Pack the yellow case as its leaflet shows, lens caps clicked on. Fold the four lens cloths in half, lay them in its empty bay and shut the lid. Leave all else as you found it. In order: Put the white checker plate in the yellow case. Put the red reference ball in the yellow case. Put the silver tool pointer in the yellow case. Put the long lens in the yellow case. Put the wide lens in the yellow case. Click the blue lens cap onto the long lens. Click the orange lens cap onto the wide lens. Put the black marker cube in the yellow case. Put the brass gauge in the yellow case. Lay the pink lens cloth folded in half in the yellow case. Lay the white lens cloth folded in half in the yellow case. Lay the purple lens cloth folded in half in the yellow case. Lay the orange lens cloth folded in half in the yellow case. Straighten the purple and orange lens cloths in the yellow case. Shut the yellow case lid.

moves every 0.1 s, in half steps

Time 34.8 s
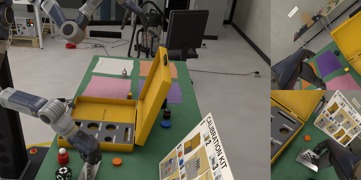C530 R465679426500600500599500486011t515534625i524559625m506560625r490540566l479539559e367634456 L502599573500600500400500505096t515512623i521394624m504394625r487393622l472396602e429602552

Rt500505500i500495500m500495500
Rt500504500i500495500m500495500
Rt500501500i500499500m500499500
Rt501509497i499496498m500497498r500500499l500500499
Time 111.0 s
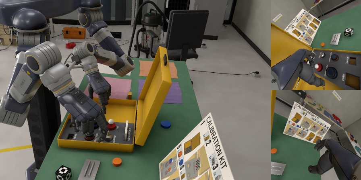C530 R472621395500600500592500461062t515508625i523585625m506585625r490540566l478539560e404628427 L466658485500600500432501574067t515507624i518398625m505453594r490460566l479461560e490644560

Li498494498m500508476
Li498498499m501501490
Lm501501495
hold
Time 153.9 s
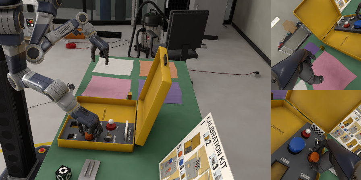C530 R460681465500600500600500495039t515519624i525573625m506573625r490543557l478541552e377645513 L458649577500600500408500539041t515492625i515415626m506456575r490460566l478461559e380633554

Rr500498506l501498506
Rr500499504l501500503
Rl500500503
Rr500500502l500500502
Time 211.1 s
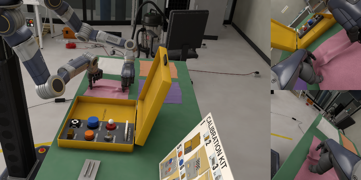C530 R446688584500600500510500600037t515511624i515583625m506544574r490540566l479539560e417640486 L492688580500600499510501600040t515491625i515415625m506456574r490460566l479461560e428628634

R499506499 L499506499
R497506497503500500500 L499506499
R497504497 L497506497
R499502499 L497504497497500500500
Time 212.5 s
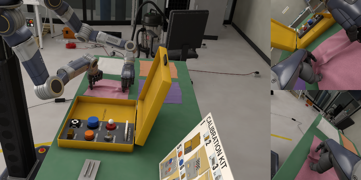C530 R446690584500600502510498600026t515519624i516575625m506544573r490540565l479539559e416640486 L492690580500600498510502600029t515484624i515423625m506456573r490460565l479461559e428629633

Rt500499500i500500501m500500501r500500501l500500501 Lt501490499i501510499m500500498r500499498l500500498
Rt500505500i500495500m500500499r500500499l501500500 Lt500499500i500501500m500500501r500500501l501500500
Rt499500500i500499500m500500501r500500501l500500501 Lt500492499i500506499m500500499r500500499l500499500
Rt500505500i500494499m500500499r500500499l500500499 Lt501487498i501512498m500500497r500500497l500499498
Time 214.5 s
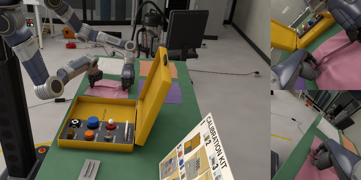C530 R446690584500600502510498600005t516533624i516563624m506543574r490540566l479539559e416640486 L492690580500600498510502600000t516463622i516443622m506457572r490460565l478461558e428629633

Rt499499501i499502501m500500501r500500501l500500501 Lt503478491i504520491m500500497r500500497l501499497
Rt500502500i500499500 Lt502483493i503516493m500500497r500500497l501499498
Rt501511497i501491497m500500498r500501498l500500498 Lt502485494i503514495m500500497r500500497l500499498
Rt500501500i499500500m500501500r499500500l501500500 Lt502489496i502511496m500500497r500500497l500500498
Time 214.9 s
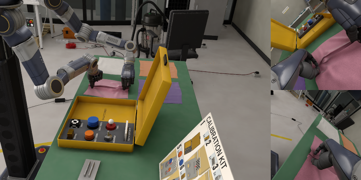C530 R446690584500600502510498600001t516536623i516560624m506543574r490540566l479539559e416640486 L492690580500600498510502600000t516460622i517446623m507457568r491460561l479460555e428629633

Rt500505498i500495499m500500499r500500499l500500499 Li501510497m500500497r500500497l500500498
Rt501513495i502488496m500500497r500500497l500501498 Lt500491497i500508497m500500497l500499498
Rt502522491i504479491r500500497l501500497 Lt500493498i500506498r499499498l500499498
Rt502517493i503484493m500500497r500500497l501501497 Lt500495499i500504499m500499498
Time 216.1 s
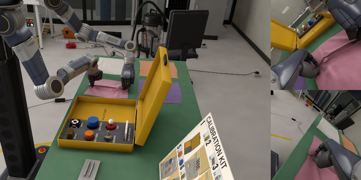C530 R446690584500600502510498600000t516542622i517556624m506544564r490541557l478541552e416640486 L492690580500600498510502600000t516460623i517447624m507455563r490457556l478459551e428629633

Rm500501499 Lt503470485i505527485
Rr500501499
Rr500502499 Li506528484
Lt504470484i506528484
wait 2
L499498499
R499496499 L499494499
R499490499 L499490499
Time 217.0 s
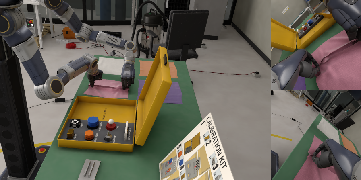C530 R446690584500600502510498600000t516542622i517556624m507545563r490543556l478542551e416640486 L492690580500600498510502600000t515460623i517446624m507455562r490457556l478459551e428629633

R499486499 L499486499
R497484497 L499484499
R497482497 L499482499
R499482499 L497480497e505492510
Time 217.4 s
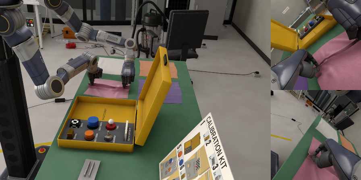C530 R446686584500600502510498600000t516542622i517556624m507545563r490543556l478542551e416640486 L493686580500600498510502600000t515460623i517446624m507455562r490457556l478459551e428628634

R499482499 L496482499e505490510
R497484500 L499484499
R497486500 L499484499
R499490499 L497488497
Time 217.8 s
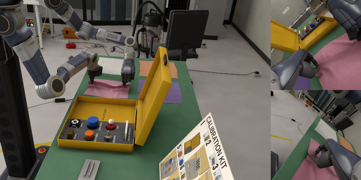C530 R446683585500600502510498600000t516542622i517556624m507545563r490543556l478542551e417639486 L493683580500600498510502600000t515460623i517446624m507455562r490457556l478459551e428627636

R499494499 L499492499
R497496497
hold
hold
hold
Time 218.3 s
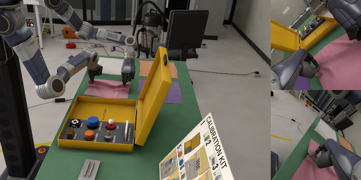C530 R446682584500600502510498600000t516542622i517556624m507545563r490543556l478542551e417639486 L493682580500600498510502600000t515460623i517446624m507455562r490457556l478459551e428627636

R499494499 L496494499
R499486499 L496486499
R499472499 L499472499
R499460499 L499460499
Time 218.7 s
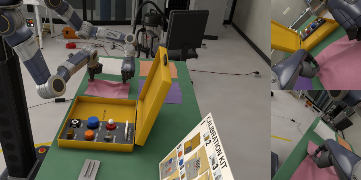C530 R446679584500600502510498600000t516542622i517556624m507545563r490543556l478542551e418639486 L492679580500600498509502600000t515460623i517446624m507455562r490457556l478459551e428626637

R498452496 L497452497
R497446492e521488495 L498448493
R498444487500498500500 L500446489
R498446482500496500500 L498446484500498500500
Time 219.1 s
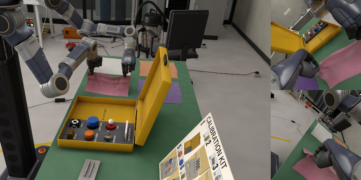C530 R446668583500600502509498600000t516542622i517556624m507545563r490543556l478542551e422637485 L493668579500600498509502600000t515460623i517446624m507455562r490457556l478459551e430624638

R498448476500496500500 L498448479500496500500
R499452472500496500500 L499450477500496500500e518482504
R501456473500496500500 L499454477500496500500e518480504
R499462477 L499462480500496500500
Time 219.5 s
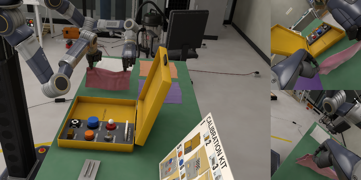C530 R447656577500600503506497600000t516542622i517556624m507545563r490543556l478542551e424635482 L493656574500600498506502600000t515460623i517446624m507455562r490457556l478459551e433620639

R498474484500498500500 L500474486
R497486489 L500484492
R498492493 L498490496
L497496497
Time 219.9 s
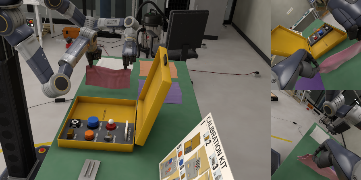C530 R447654575500600503505497600000t516542622i517556624m507545563r490543556l478542551e425634481 L493653573500600498505502600000t515460623i517446624m507455562r490457556l478459551e435619639

hold
hold
hold
hold
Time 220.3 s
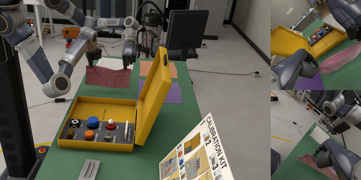C530 R447654575500600502505498600000t516542622i517556624m507545563r490543556l478542551e425634481 L493653573500600498506502600000t515460623i517446624m507455562r490457556l478459551e435619639

hold
hold
hold
hold
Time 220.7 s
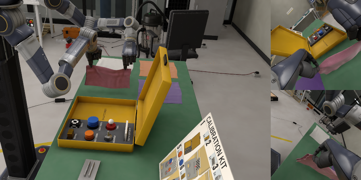C530 R447654575500600502505498600000t516542622i517556624m507545563r490543556l478542551e425634481 L493654573500600498506502600000t515460623i517446624m507455562r490457556l478459551e435619639

hold
hold
hold
hold
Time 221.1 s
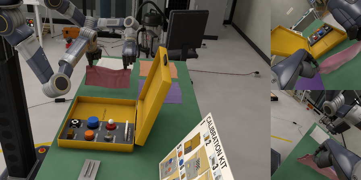C530 R447654575500600502505498600000t516542622i517556624m507545563r490543556l478542551e425634481 L493654573500600498506502600000t515460623i517446624m507455562r490457556l478459551e435619639

hold
hold
hold
hold
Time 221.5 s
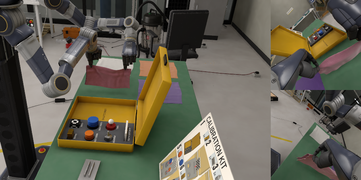C530 R447654575500600502505498600000t516542622i517556624m507545563r490543556l478542551e425634481 L493654573500600498506502600000t515460623i517446624m507455562r490457556l478459551e435619639

hold
hold
hold
hold
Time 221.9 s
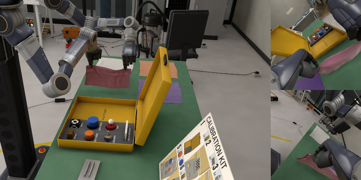C530 R447654575500600502505498600000t516542622i517556624m507545563r490543556l478542551e425634481 L493654573500600498506502600000t515460623i517446624m507455562r490457556l478459551e435619639

hold
hold
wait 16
R498500493 L498498493
R498500484 L498500484
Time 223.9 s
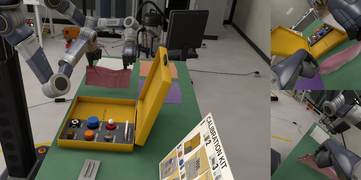C530 R447654574500600502505498600000t516542622i517556624m507545563r490543556l478542551e425634481 L493654572500600498506502600000t515460623i517446624m507455562r490457556l478459551e435619639

R498500470 L498500470
R497500459 L499500458
R497500448 L498500446
R498500441e467512468 L498500441
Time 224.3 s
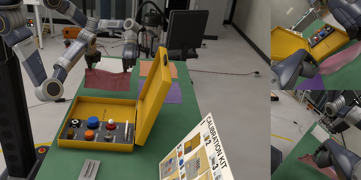C530 R447654566500600503505497600000t516542622i517556624m507545563r490543556l478542551e419637476 L493654564500600498506502600000t515460623i517446624m507455562r490457556l478459551e438619635

R500500439e467510468 L500500439
R500502439 L498500441
R498502441 L498502441e525492474
R497502442 L498502441
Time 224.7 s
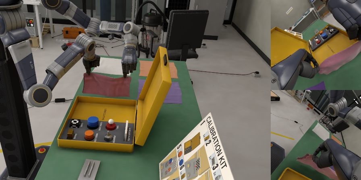C530 R447654552500600503505497600000t516542622i517556624m507545563r490543556l478542551e409640470 L493655549500600498506502600000t515460623i517446624m507455562r490457556l478459551e443618629

R498506441 L498504441
R498510441 L498508441
R498512443493500502500 L498512443497500500500
R497514445489500500500 L497514445496498499500
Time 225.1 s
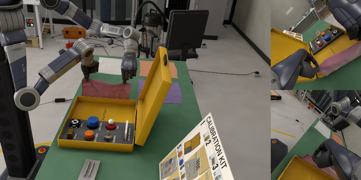C530 R447657539500600500505500600000t516542622i517556624m507545563r490543556l478542551e399642469 L493657536500600497505503600000t515460623i517446624m507455562r490457556l478459551e448618621

R497520448486500500500 L496520446494498500500
R496524449484500502500 L496524449493500499500e509506470
R496528452482498502500 L497526451493500499500
R497532453483500500500e486498489 L496530452493500499500
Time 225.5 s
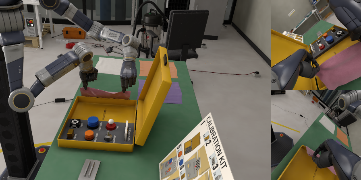C530 R446662527499599488505512599000t516542622i517556624m507545563r490543556l478542551e394643467 L493663524500600493505507600000t515460623i517446624m507455562r490457556l478459551e450619615

R496534455486500500500 L494534453494500500500
R496536455489500500500 L495534456496500499500
R495538456 L496538458
R495540459 L497540459
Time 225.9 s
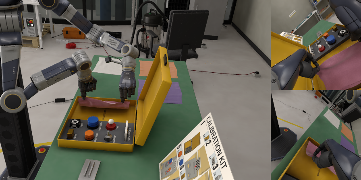C530 R446671517499598483505517598000t516542622i517556624m507545563r490543556l478542551e387644468 L492671514500600490505510599000t515460623i517446624m507455562r490457556l478459551e450621607

R496542460 L496542460
R498544462 L496542463
R496546463 L496544463
R495544465 L496542463
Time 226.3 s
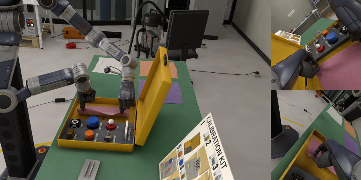C530 R446681508499598483505517598000t516542622i517556624m507545563r490543556l478542551e379644467 L492681506500600490505510599000t515460623i517446624m507455562r490457556l478459551e450622598

R496538466 L495538468
R496532472 L496532475
R497524480 L497524483
R497514489 L498512490
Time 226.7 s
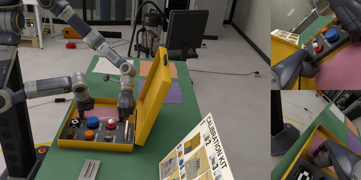C530 R445688503499598482505518598000t516542622i517556624m507545563r490543556l478542551e376642464 L492688500500600490505510599000t515460623i517446624m507455562r490457556l478459551e449623590

L498504496
R499500501
hold
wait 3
R497500503 L497500503499500501500
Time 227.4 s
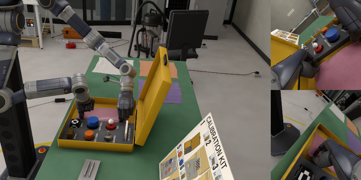C530 R445688502499598482505518598000t516542622i517556624m507545563r490543556l478542551e376642463 L492688500500600490505510599000t515460623i517446624m507455562r490457556l478459551e449623589

R497500506 L497500506
hold
hold
L499498501
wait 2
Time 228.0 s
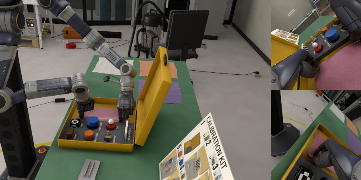C530 R445688503499598482505518598000t516542622i517556624m507545563r490543556l478542551e376642464 L492688500499599490505510599000t515460623i517446624m507455562r490457556l478459551e449623590

hold
Rt503523489i505476488 Lt504471486i506527486m500500501
Rt502519492i503480491 Lt502481492i503518492m500501504r500501502l500500501
Rt502517493i503481492 Lt500498499i500501499m500503506r500502506l500501503
R497498500t501509497i501488496m500500502r500499502l500500501 Lt499506501i498493501m500501509l501502507
Rt498496501i493499500m500500507r500498507l500499504 Lt498507501i497492501m500501507l501502506
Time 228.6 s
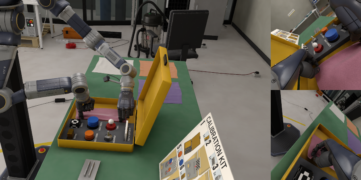C530 R445688503499598482505518598000t512545621i522553624m507545564r490543557l478542552e376642464 L492688500499599490505510599000t515463623i516443625m507457571r490459562l479460556e449623590

Rt501489503i491508502m500499510r500498506l501498505 Lt499508501i498493501m500500502r500500502
Rt505488503i496508502m500499508l501498506 Lt500503501i499497501m499500502r500500502l500500502
R499498501t503491502i497506501m500499505r500500502 L497496500r500500502
Rt501494500i498506500r500500502l500499503 Lt500502500i499494501r500500502
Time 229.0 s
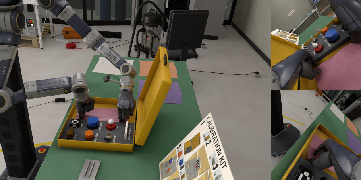C530 R445688503499598482505518598005t516532625i515561625m507544574r490541563l479539558e376642464 L492688500499599489505511599004t515468625i515440625m506457573r490459564l478461559e449623590

Rt500497500r500500502 Li499495500
Ri499504500r500500502 Li499496500
Ri499503500 Lt500501500r500501501
Rt499497500i499505500r500499501 Lt500503500i499493501
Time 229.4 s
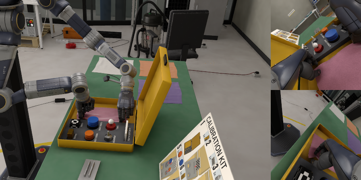C530 R445688503499598482505518598009t515530624i515564625m507544574r490541565l478539559e376642464 L492688500499599489505511599007t515470624i516439625m506457574r490460565l478461559e449623590

Rr500499501 Li499492501
R499498501t499497500 Li499491501
Rt499497500 Li499491501
Rt500497500
Ri500499500 L497498497i499492501
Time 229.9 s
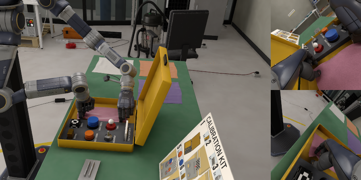C530 R445688503499598482505518598012t515528624i515568625m507544574r490540566l478539559e376642464 L492688501499599489505511599010t515472624i516437625m506457574r490460566l478461559e449623590

R499496499i500498501 L497494497i499491501
R497486500t500497501i500498500 L497486500e507492507
R496472504 L496474504
R496454513 L496454510i498493501
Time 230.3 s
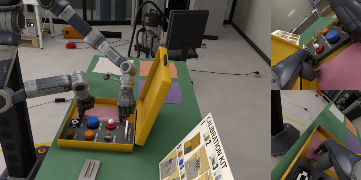C530 R445685503499598482505518598013t515527624i515566625m507543574r490540566l478539559e376642464 L492686501499599489505511599013t515472624i515432625m506457574r490460566l478461559e450622592

R497442527503500500500i500501500 L496440524501500499500t500501500i499497500
R496440548508500500500t500501500 L497438547504500498500i500503499
R495446567514500500500t500500499i500503500 L498446567506500500500t501503500
R496456576517500500500t500499500 L498456578507500501500t500502500e500492561
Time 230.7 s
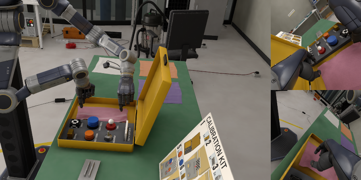C530 R445672513499599489505511599014t515526625i515567625m507544574r490540566l478539559e381644467 L491672510501600492505508600015t515473624i515430625m506457574r490460566l478461559e450621603

R498466581518500498500t500498500i500503500 L498466581507500501500t500503500i500499500e497490561
R498476584518500498500t500498500 L498472581507500501500i500499500
R498482584514500500500t500497500i500503500 L498480584507502501500t500503500i500498500
R498490586508500500500i500502500 L498488586
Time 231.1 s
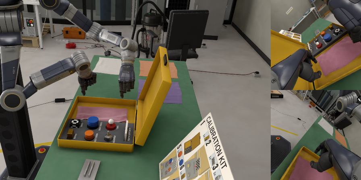C530 R445666532500600501505499600018t515524624i515570625m507544574r490540566l478539559e385646473 L491666528500600497505503600018t515476624i515430625m506457574r490460566l478461559e448621616

R498496589503502500500t500497500i500502500 L500494588t500503500i500498500
R500500588 L500500588501502501500e470504549
R501504589501502499500t501498500i500502500 L500504588t500502500i500498500e472502545
R501506589i500502500 L501506586e470504540
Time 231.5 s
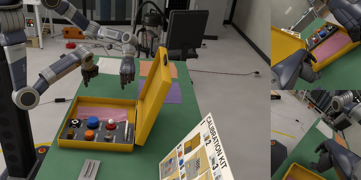C530 R445666549499600502506498600022t515521624i515572625m507544574r490540566l478539559e398644473 L492666545500600497506503600022t515479624i515428625m506457574r490460566l478461559e441622627

R500504588501502499500t500498500i500503500 L500504585500502500500t501502500i500497500e470504538
R500504588 L500504588i500498500e471502536
R502504588503502497500t500497500i500502500 L500504588503502500500t500503500i500498500
R502506588 L501504586
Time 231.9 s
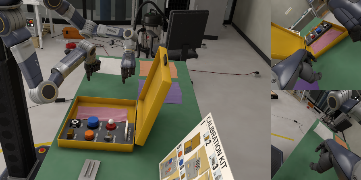C530 R445667572500600502507498600026t515519624i515575625m507544574r490540566l478539559e414640479 L492667567500600498507502600025t515481624i515425625m506457574r490460566l478461559e433623635

R501506583501502499500t500497500i500502500 L502504582500502500500t500503500i500498500
R501504575 L499504574
R502502559501502499500 L499502559
R501502540 L498502540e496490513
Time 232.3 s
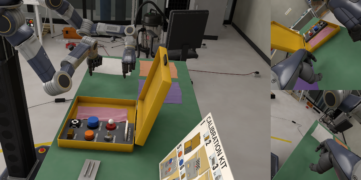C530 R446668589500600502508498600029t515516624i515577625m507544574r490540566l478539559e425635489 L493668584500600497508503600029t515484624i515423625m506457574r490460566l478461559e428623640

R501500520 L498500520
hold
L499498499
R499500499
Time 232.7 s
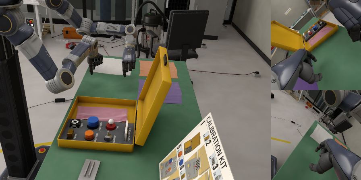C530 R446669591500600502508498600029t515516624i515577625m507544574r490540566l478539559e426634491 L493668587500600497508503600029t515484624i515423625m506457574r490460566l478461559e428622641

hold
hold
hold
R500498494 L498498496
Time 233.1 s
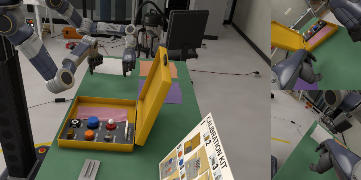C530 R446669592500600502508498600029t515516624i515577625m507544574r490540566l478539559e426634491 L493668587500600497508503600029t515484624i515423625m506457574r490460566l478461559e428622641

R498498493
hold
hold
R499500499
hold
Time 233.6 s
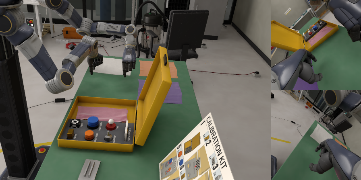C530 R446669591500600502508498600029t515516624i515577625m507544574r490540566l478539559e426635491 L493668587500600497508503600029t515484624i515423625m506457574r490460566l478461559e428622641

B500504500
B499512500
B499523500
B498533500
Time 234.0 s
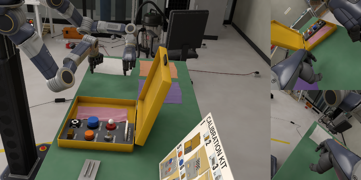C530 R446668597500600503508497600029t515516624i515577625m507544574r490540566l478539559e426635496 L493668592500600498508502600029t515484624i515423625m506457574r490460566l478461559e428622646

B498541500
B497548500
B497554501
B496557501
